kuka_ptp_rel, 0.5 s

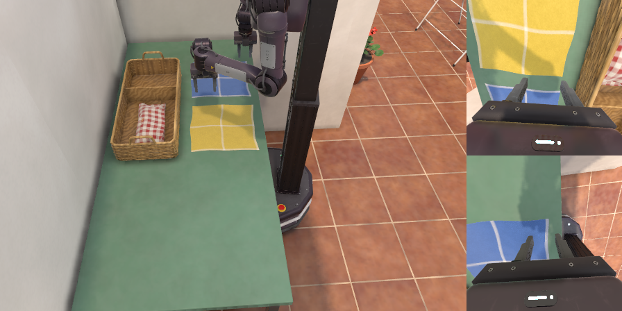R joints -44 60 -12 113 -38 -40 -15, 175 -329 63, 0 0 -100, -99 -14 0, 44. L joints -8 1 -25 100 -53 -93 -2, 321 29 123, 0 1 -100, 99 16 0, 68. Torso joints 939. Base. Camera 79 1256 1149, 6 -64 -76, -100 -10 0

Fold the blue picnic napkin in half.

R: PTP_REL {A1 0.28, A2 0.11, A3 -0.10, A4 -0.45, A5 -0.11, A6 0.41, A7 -0.51}
L: PTP_REL {A1 4.50, A2 8.40, A3 -27.20, A4 -2.36, A5 10.76, A6 7.30, A7 17.06}
L: GRIP(53.7)
